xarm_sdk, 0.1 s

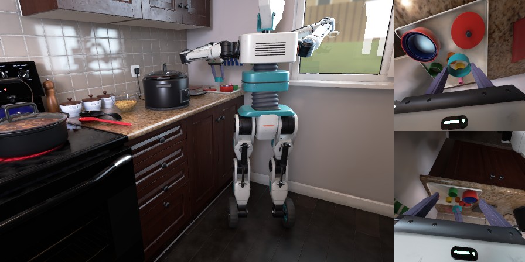R 367 -8 1084, 32 56 -77, -87 50 0, 128. L 513 264 1018, 28 -20 -94, 61 80 1, 69. Base. Camera -1555 357 1226, 95 5 -31, 4 -100 -3
right.set_servo_cartesian([367.3, -8.1, 1084.2, 179.7, 39.9, -120.1])
right.set_gripper_position(850)
left.set_servo_cartesian([513.4, 264.1, 1017.8, 179.4, 20.2, 142.5])
left.set_gripper_position(459)
base.move(0.0, 0.0, 0.0)

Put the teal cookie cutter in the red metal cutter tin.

right.set_servo_cartesian([367.4, -8.2, 1084.2, 179.8, 39.9, -120.1])
left.set_servo_cartesian([482.4, 249.7, 1016.8, 180.2, 20.1, 144.8])
left.set_gripper_position(433)
base.move(-0.1, 0.0, 0.0)
